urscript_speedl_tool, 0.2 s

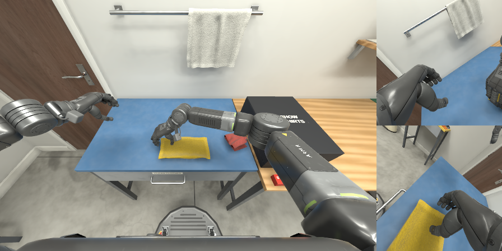R -121 551 359, 3 100 0, -100 3 -1, 58, tips 15 11 125, 21 84 125, 4 84 125, -13 84 122, -28 88 109. L -309 349 382, 24 89 38, -15 42 -89, 46, tips 15 -16 125, 21 -77 126, 4 -78 126, -12 -78 122, -28 -80 110. Base. Head 0 48. Camera 772, 0 75 66, 100 0 0

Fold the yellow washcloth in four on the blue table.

speedl(in_tool([0.000, -0.090, -0.003, -0.02, 0.00, 0.00]), a=5) # right
rq_move(72) # right
set_thumb([0.000, 0.000, 0.000]) # right
set_index([0.000, 0.005, 0.000]) # right
set_middle([0.000, 0.005, 0.000]) # right
set_ring([0.000, 0.006, 0.000]) # right
set_little([0.000, 0.000, 0.000]) # right
speedl(in_tool([0.000, 0.000, 0.000, 0.00, 0.00, 0.00]), a=5) # left
rq_move(132) # left
set_thumb([0.000, 0.000, 0.000]) # left
set_index([0.000, 0.000, 0.000]) # left
set_middle([0.000, 0.000, 0.000]) # left
set_ring([0.000, 0.000, 0.000]) # left
set_little([0.000, 0.000, 0.000]) # left
set_base([0.000, 0.000, 0.00])
set_head([0.00, 0.00])
